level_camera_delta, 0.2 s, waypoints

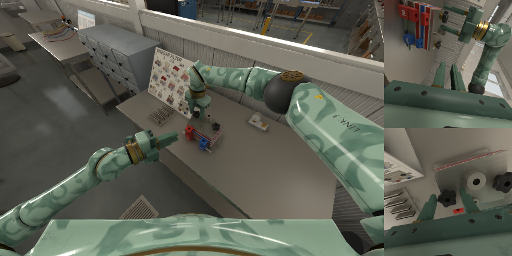R 23 459 445, 0 100 0, 74 0 -68, 52. L -64 380 257, 81 18 56, 9 -98 18, 13. Base. Head 0 52. Camera 592, 0 79 61, 100 0 0

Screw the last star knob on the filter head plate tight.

R500500501500442500500 L500500500 B500500500
